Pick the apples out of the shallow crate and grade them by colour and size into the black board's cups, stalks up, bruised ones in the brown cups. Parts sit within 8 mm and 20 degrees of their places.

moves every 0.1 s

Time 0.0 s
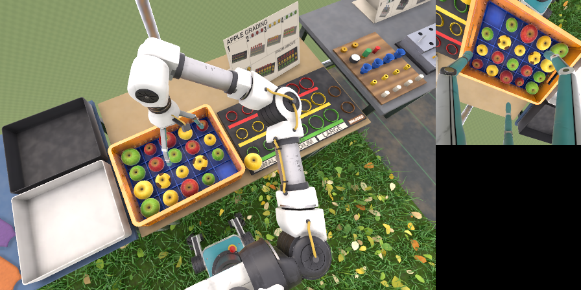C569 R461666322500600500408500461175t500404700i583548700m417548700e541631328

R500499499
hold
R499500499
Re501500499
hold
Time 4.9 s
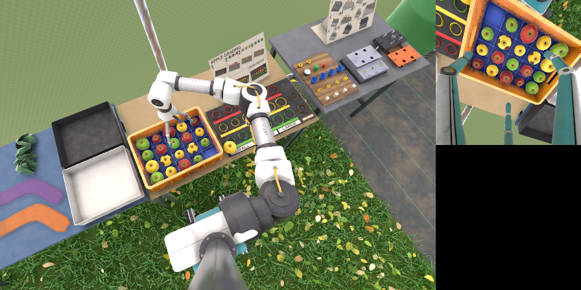C569 R441746369500600500408500461175t500404700i583548700m417548700e529670361

hold
hold
B501498503
B504488515
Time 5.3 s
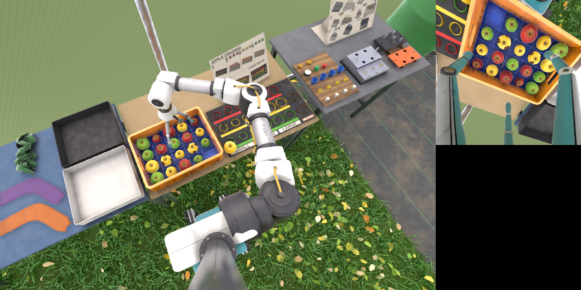C569 R441746369500600500408500461175t500404700i583548700m417548700e530670361

B510474532
B515461548
B519453558
B520451560
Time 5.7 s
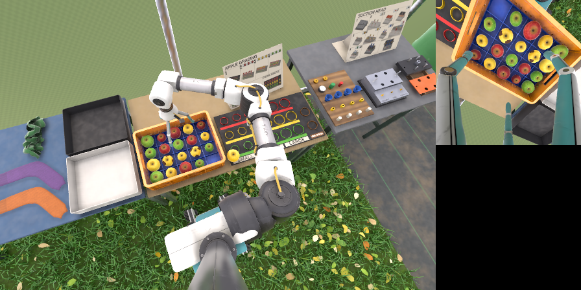C569 R443747370500600500408500461175t500404700i583548700m417548700e534670360

B518456555
B513467543
B508481526
hold
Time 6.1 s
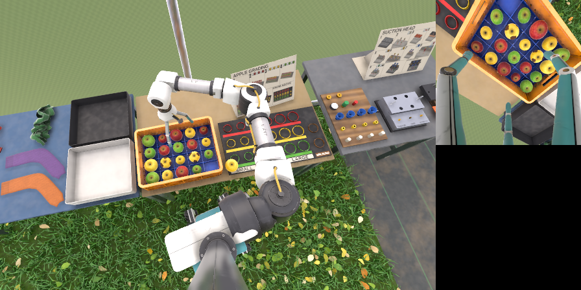C569 R438747367499600499408499461175t500404700i583548700m417548700e524669358

hold
hold
hold
hold
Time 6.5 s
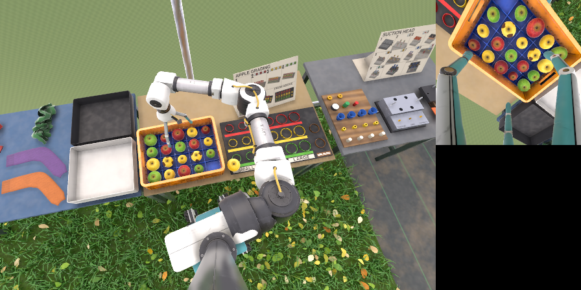C569 R440746369501600500408501461175t500404700i583548700m417548700e529669361

hold
hold
R501499499
hold
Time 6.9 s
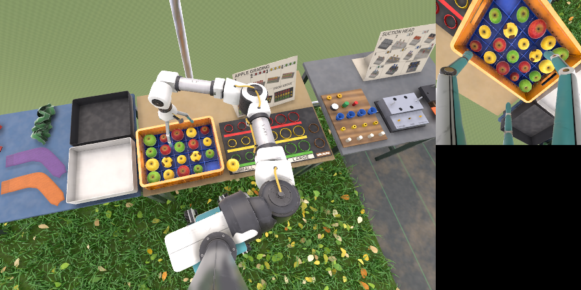C569 R441746369500600500408500461175t500404700i583548700m417548700e529670361

hold
hold
hold
R506506493500498500500t500505500i496498500m504498500
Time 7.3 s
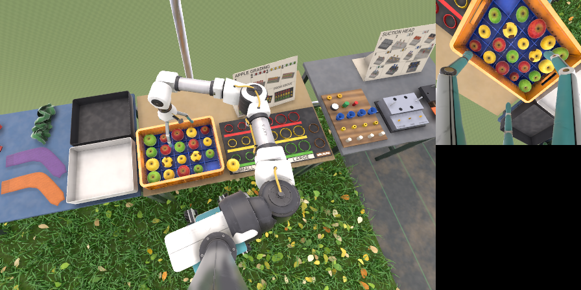C569 R441747369500600500408500461175t500404700i583548700m417548700e529670361

R512514488500495500500t500510500i491495500m509495500
R518523483500489500500t500512500i490494500m510494500
R520526481500483500500t500511500i491495500m509495500
R521528479500480500500t500511500i491495500m510495500
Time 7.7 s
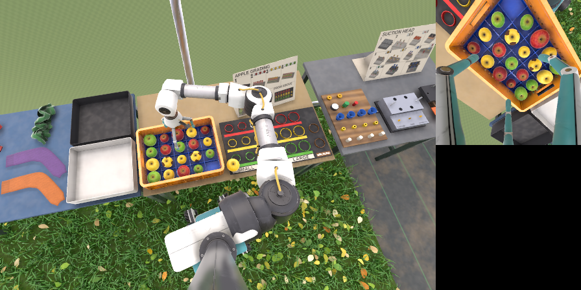C569 R447755364500600500415500448150t500419700i571541700m429541700e535673361

R521529479500479500500t500511500i491495500m510495500
R521528480500478500500t500511500i491495500m509494500
R521529480500478499500t500511500i490494500m509494500
R520528481501478499500t500511500i490494500m509494500
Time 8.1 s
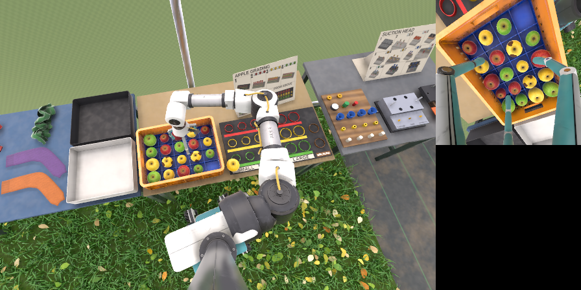C569 R454765357500600500432500427122t500434700i559534700m442534700e541677360

R520528480500479500500t500511500i490494500m510495500
R520528480500481500500t500511500i490494500m510495500
R520527481500485500500t500511500i490494500m510494500
R515524484500490500500t500512500i490494500m510494500
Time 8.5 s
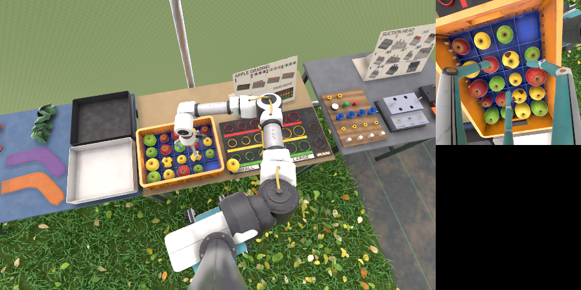C569 R462775350500600500449500414093t500448700i546526700m454527700e547682358

R510518489t500511500i490494500m510494500
R505511493t500505499i493496499m507496499
Rt500519496i476486495m524486495
Rt500501500i498499500m502499500
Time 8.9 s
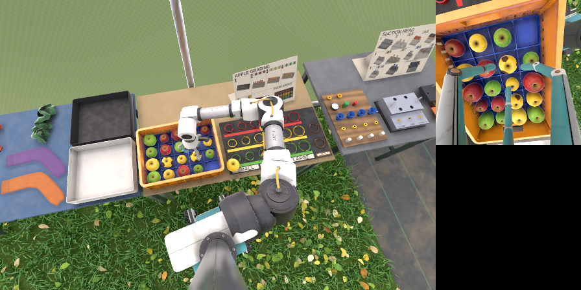C569 R464779348500600500451500413053t500465697i528516697m472516697e549684357

hold
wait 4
R499498498
hold
hold
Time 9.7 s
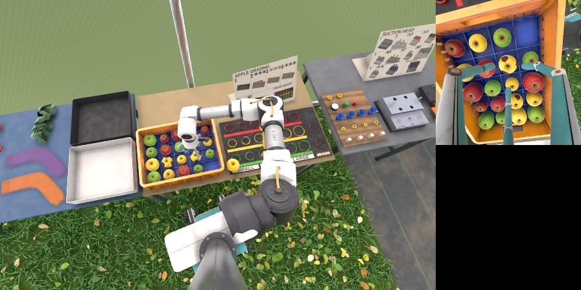C569 R463779348500600500451500413072t500457700i536521700m464521699e549684357

R500498499
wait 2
R500511499
R500524500
R501538500e496515495
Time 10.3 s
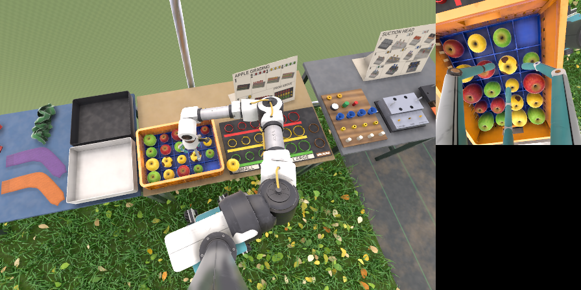C569 R464783349500600500451500413072t500457700i536521700m464521699e549685357

R500543500
R500541500
R500536499
R500526499
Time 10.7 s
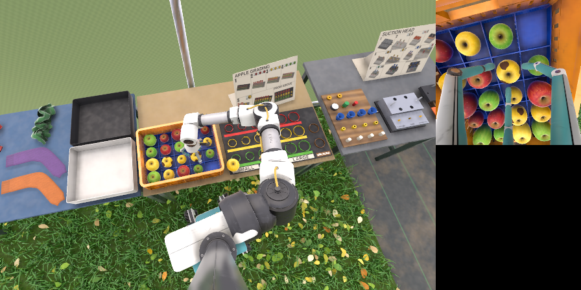C569 R464797349500600500451500413072t500457700i536521700m464521700e546692354

R500518498
R500509499501500500500
hold
hold
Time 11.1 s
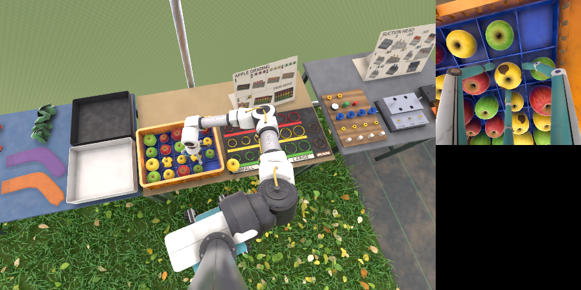C569 R464802349500600500451500413072t500457700i536521700m464521700e545694353

hold
Rt500503500i498499500m502499500
Rt500508500i493496500m507496500
Rt500503500i497498500m503498500
Rt500511498i485492497m515491497
